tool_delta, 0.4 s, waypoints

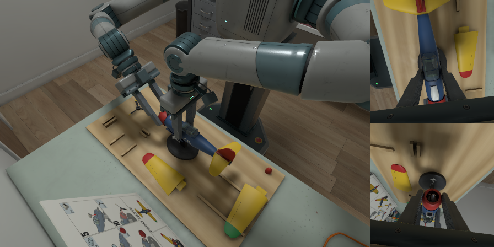R -57 529 439, 54 70 -47, 65 0 76, 44. L 6 519 384, 0 100 0, -66 0 -75, 42. Base. Camera 1427, 2 79 62, 100 -2 0

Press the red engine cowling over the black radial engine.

R497501503500500500490 L500500500500500500486 B500500500
